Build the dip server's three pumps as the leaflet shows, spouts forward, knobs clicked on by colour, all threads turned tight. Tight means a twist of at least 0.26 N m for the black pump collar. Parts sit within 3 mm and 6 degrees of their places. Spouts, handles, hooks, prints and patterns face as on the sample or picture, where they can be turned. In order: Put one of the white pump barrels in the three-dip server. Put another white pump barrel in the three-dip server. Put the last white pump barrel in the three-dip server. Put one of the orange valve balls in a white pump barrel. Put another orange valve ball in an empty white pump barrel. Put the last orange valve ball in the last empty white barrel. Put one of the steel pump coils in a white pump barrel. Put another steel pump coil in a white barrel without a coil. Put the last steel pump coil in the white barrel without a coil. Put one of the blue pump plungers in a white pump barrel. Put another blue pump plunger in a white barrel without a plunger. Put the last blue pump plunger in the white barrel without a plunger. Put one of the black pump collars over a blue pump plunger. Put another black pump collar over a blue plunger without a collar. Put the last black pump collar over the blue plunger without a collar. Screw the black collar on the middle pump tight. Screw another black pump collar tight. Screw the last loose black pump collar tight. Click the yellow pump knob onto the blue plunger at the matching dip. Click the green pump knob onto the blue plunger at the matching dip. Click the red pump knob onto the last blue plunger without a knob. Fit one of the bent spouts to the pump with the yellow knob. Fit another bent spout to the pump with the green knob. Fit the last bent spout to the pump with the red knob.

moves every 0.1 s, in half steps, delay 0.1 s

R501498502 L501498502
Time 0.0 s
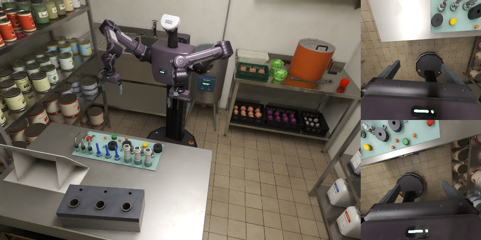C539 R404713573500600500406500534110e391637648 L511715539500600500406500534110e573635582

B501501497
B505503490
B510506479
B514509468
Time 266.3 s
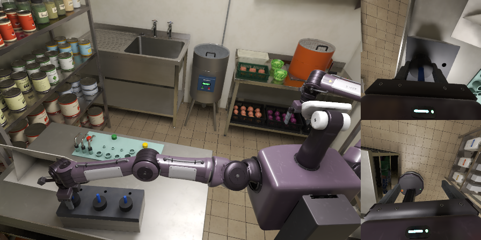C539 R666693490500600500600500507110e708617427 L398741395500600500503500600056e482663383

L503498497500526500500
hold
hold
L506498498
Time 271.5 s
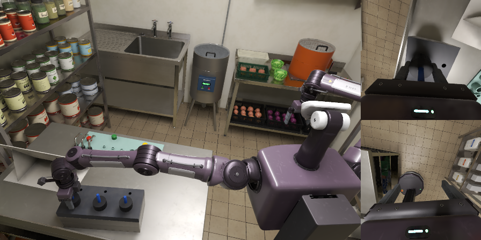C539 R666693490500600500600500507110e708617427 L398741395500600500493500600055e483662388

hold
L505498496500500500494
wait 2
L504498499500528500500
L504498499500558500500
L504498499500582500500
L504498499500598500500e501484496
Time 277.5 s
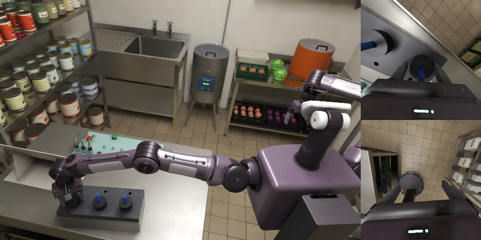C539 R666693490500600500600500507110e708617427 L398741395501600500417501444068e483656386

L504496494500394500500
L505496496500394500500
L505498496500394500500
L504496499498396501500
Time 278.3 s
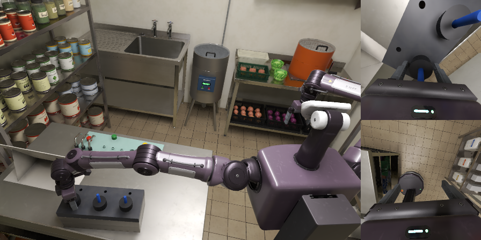C539 R666693490500600500600500507110e708617427 L398742395500600500561500421068e482661387

L503496497500394500500e503496501
L503498497500394500500
L504496499500394500500
L505498496500394500500e500498500
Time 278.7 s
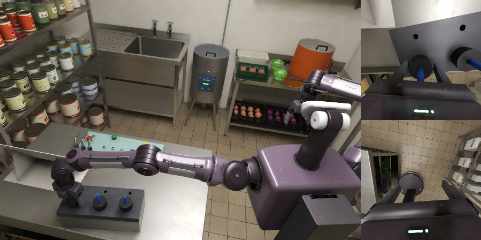C539 R666693490500600500600500507110e708617427 L398741395500600500598500479068e482661387

L506496498500394500500
L506496498500394500500
L505498496500394500500e501502502
L503498497500392500500
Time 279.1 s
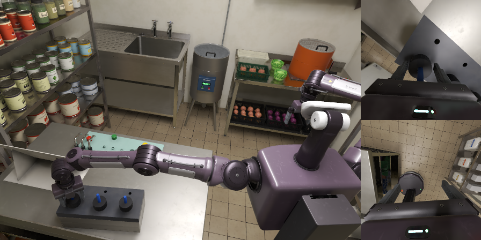C539 R666693490500600500600500507110e708617427 L398741395500600500582500557068e482661388

L504496499500392500500e501498502
L505496496500396500500
L506496498501412502500
L505498496500432500500
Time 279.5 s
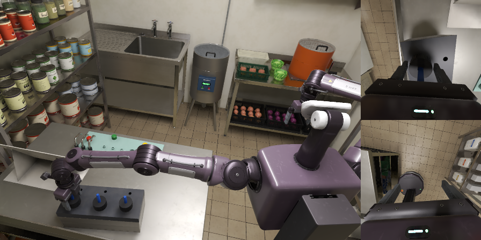C539 R666693490500600500600500507110e708617427 L398741394500600500518500598068e482661388

L504498499500462500500
hold
hold
L505496496500500500483
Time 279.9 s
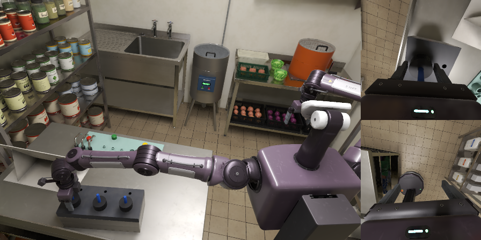C539 R666693490500600500600500507110e708617427 L398742395500600499494501600068e482662388

hold
hold
L504496499
hold
hold
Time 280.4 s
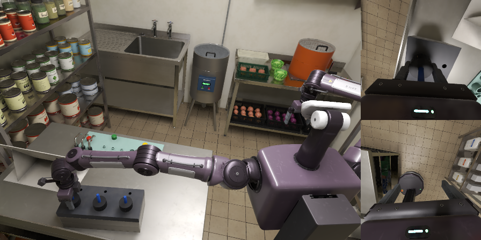C539 R666693490500600500600500507110e708617427 L398741395500600499493501600055e482662388

L503496497500500500494
hold
hold
L504496499500528500500
L504496499500558500500
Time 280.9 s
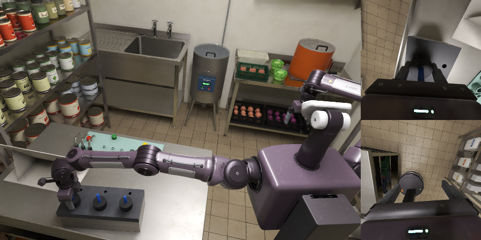C539 R666693490500600500600500507110e708617427 L398741395500600499496501600055e482662388

L504496499500582500500
L504496499500600500500
L504496499500606500500
L504496499500608500500
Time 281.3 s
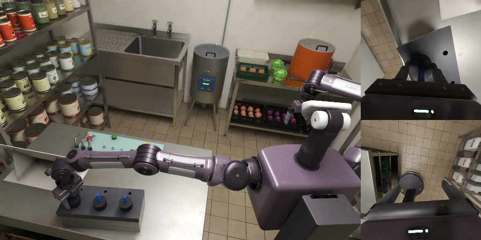C539 R666693490500600500600500507110e708617427 L398742394500600499558501582055e483660388

L504496499500608500500
L504496501500606500500
L506496500500606500500
L506496500500606500500
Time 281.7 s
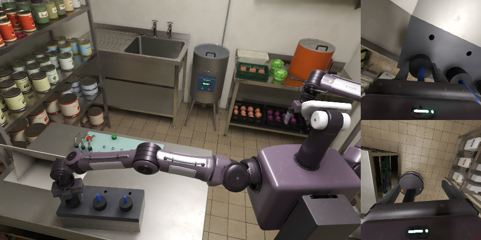C539 R666693490500600500600500507110e708617427 L398742394499600500599501514055e483657386

L506496500500606500500
L506496500500606500500
L508496499500606500500
L508496499500608500500
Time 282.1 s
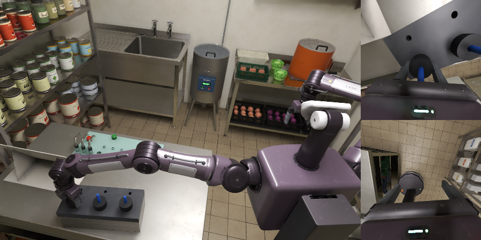C539 R666693490500600500600500507110e708617427 L397742394499600500572501430055e483655386

L508496499500608500500e497518499
L508496499500606500500
L510496499500606500500
L510496499500606500500
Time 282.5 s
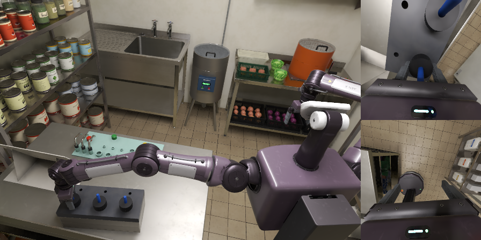C539 R666693490500600500600500507110e708617427 L397742395500600501508501400055e483657385

L510496497500606500500
L510496497500606500500e497518497
L510496497500606500500e500506500
L510496497500606500500e501502502
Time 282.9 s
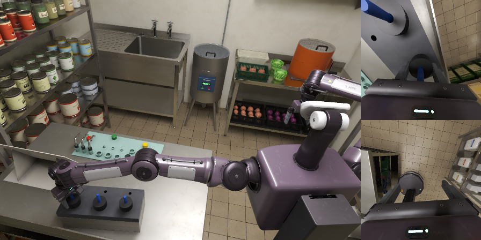C539 R666693490500600500600500507110e708617427 L397742395500600501433501426055e482662384

L509496495500606500500e501500502
L509496495500606500500e501500502
L509496495500606500500e501500502
L507496496500606500500e501502502
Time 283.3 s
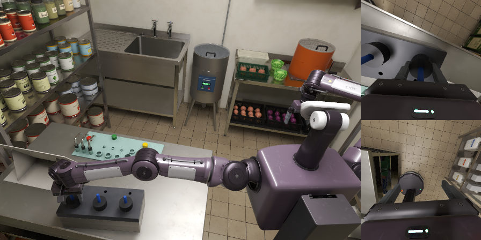C539 R666693490500600500600500507110e708617427 L398742395501600500400501498055e482662384

L507496496500606500500e499500504
L507496496500606500500e501502502
L505496496500606500500e501502502
L505496496501606502500e501498502
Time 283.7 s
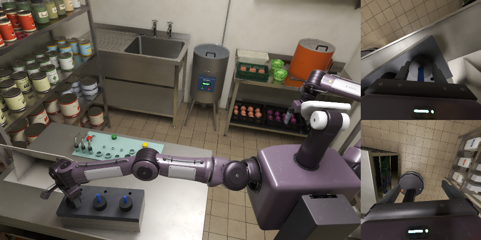C539 R666693490500600500600500507110e708617427 L398742395501600500430501571055e482662384

L505496496501606502500e499500503
L505496496500604500500
L503496497500588500500
L503496497500568500514
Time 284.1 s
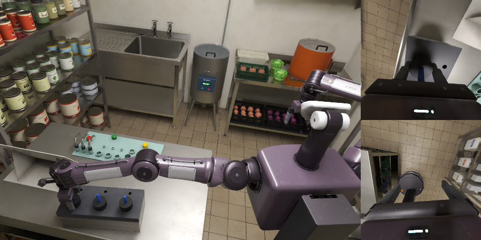C539 R666693490500600500600500507110e708617427 L398742395500600499501501600055e482663384

L503496497500538500500
hold
L504496499500502500500
hold
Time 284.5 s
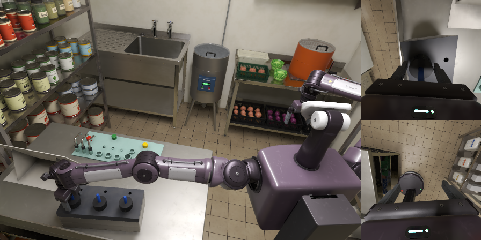C539 R666693490500600500600500507110e708617427 L398742394500600499525501597069e482665383

hold
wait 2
L506498498500472500500e501482510
L506498498501442502500
L504494499501418502500
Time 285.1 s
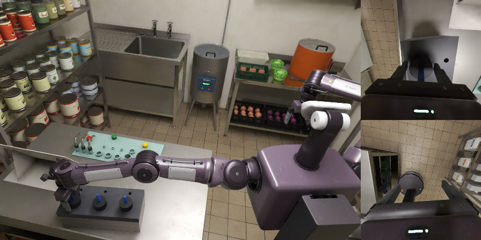C539 R666693490500600500600500507110e708617427 L398743394500600499517501599069e482663384

L503496497500402500500
L505496496500396500500
L505496496500394500500
L503496497501394502500
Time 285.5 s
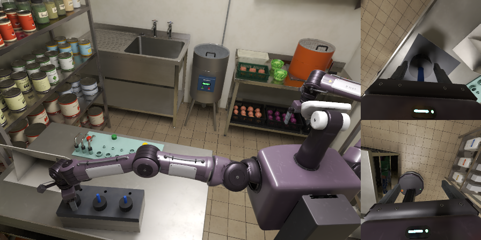C539 R666693490500600500600500507110e708617427 L398742395500600499449501586069e482659385

L504496499501394502500
L506496498500394500500
L506498498500394500500
L503498497500396500500
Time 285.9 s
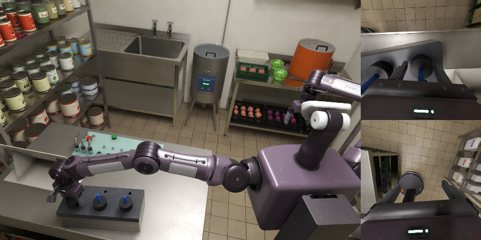C539 R666693490500600500600500507110e708617427 L398742395500600500402500521069e483656386

L503498497500396500500
L503498497500394500500
L503496497500394500500
L505496496498394501500
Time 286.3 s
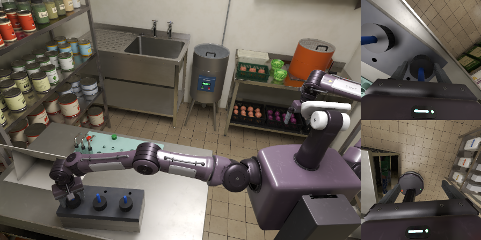C539 R666693490500600500600500507110e708617427 L398742395501600501417501444069e483658386

L505496496498394501500
L506496498500396500500
L503496497500396500500
L503498497500394500500
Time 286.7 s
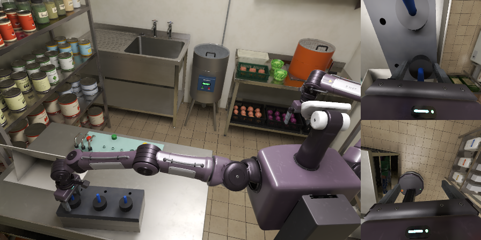C539 R666693490500600500600500507110e708617427 L398742395500600500484500401069e482660387

L505498496500394500500
L506496498500394500500e500496500
L504496499500394500500
L504496499501394502500e500496500
